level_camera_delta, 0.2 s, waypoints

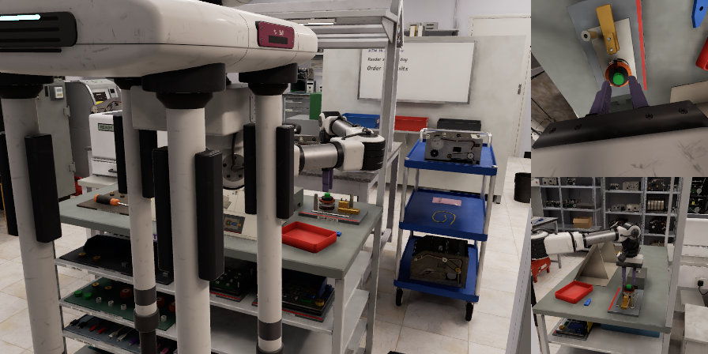R 215 415 1477, 0 100 -1, -42 -1 -91, 31. Base. Camera 514, 0 25 97, 100 -1 0

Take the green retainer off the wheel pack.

R500500501501500500500
